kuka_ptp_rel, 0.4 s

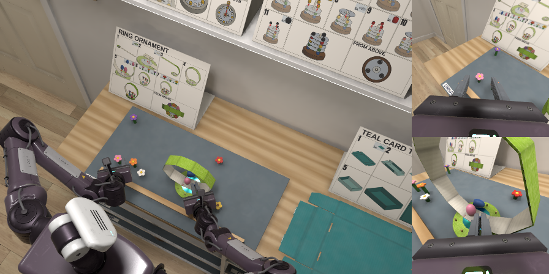R joints 59 44 -113 103 21 -22 -115, 509 -20 838, 67 58 -47, 66 -75 1, 4. L joints 85 50 -139 132 47 -106 -84, 422 257 939, 63 52 -57, 64 -77 0, 50. Torso joints 755. Base. Camera -43 -370 2398, 43 23 -87, 46 -89 -1

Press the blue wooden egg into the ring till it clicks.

R: PTP_REL {A1 -0.45, A2 -0.41, A3 -0.08, A4 -0.77, A5 0.38, A6 0.33, A7 -0.11}
R: GRIP(0.0)
L: PTP_REL {A1 -0.06, A2 0.01, A3 0.06, A4 -0.05, A5 0.04, A6 0.03, A7 -0.08}
